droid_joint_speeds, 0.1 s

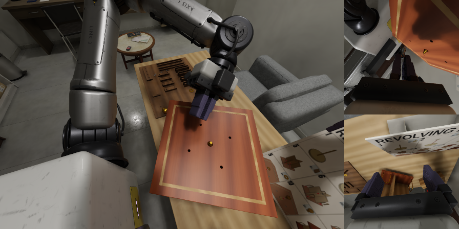R joints 109 3 -96 52 -72 98 -130, 627 5 300, 0 0 -100, 0 -100 0, 94. L joints -27 128 36 124 0 78 -67, 291 188 343, -61 -60 -51, 79 -39 -48, 8. Torso joints 240. Base. Head 71 58. Camera 182 65 575, 17 50 -85, 95 -33 0

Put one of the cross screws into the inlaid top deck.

[0.00, 0.00, 0.00, 0.00, 0.00, 0.00, 0.00, 0.00, -0.71, 0.41, 0.72, -0.04, 0.39, -0.57, -1.02, 1.00, 0.000, 0.000, 0.000, 0.00, 0.00, 0.00]
